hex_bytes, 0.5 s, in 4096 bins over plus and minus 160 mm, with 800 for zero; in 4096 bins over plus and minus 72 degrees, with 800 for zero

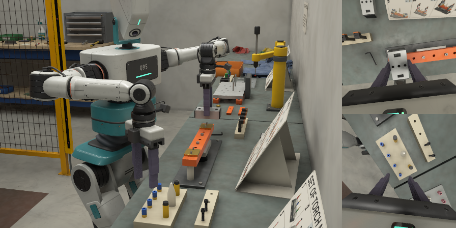R -80 512 1087, 0 100 0, 61 0 -79, 67. L 151 481 1685, 1 100 0, -23 1 -97, 58. Base. Camera 649, 0 28 96, 100 1 0

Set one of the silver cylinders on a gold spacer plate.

7FA8028058008008007A67D18278A28027FE809A08800800800
